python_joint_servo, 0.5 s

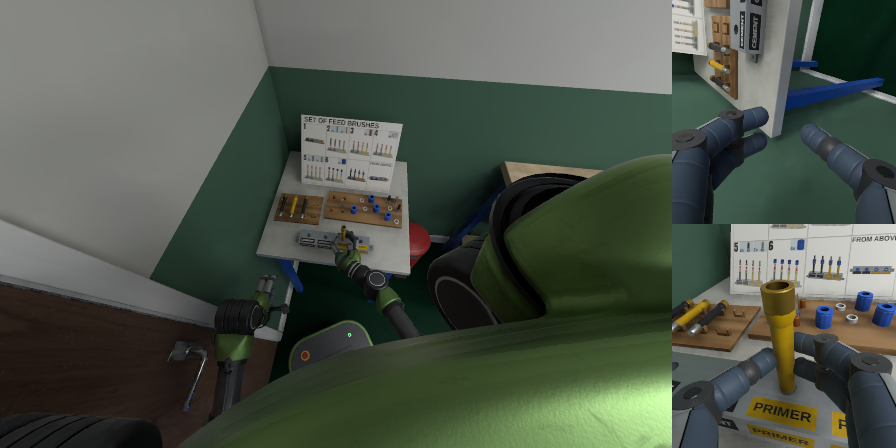R joints -4 -35 109 97 -21 -3, 443 -201 83, 93 -26 -25, -26 -96 2, 9, tips 0 -13 143, 12 13 146, -12 13 146. L joints -25 -31 137 0 -98 -1, 349 93 114, 67 -33 -66, -60 29 -75, 26, tips 0 22 145, 12 -21 147, -12 -21 147. Torso joints 706. Base. Head -22 60. Camera 91 -25 845, 46 -19 -86, -38 -92 0
right.servo_j([-0.066, -0.607, 1.908, 1.691, -0.373, -0.060])
right.gripper.move(0.009)
right.move_thumb(0.000, -0.013, 0.143)
right.move_index(0.012, 0.013, 0.146)
right.move_middle(-0.012, 0.013, 0.146)
left.servo_j([-0.438, -0.543, 2.392, 0.003, -1.702, -0.013])
left.gripper.move(0.026)
left.move_thumb(0.000, 0.022, 0.145)
left.move_index(0.012, -0.021, 0.147)
left.move_middle(-0.012, -0.021, 0.147)
torso.move(0.706)
base.move(0.000, 0.000, 0.000)
head.move(-0.392, 1.044)

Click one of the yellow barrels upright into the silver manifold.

right.servo_j([-0.065, -0.594, 1.859, 1.772, -0.380, -0.145])
right.gripper.move(0.000)
right.move_thumb(0.000, 0.014, 0.128)
right.move_index(0.012, -0.013, 0.132)
right.move_middle(-0.012, -0.014, 0.132)
left.servo_j([-0.437, -0.540, 2.392, 0.004, -1.705, -0.014])
head.move(-0.389, 1.042)
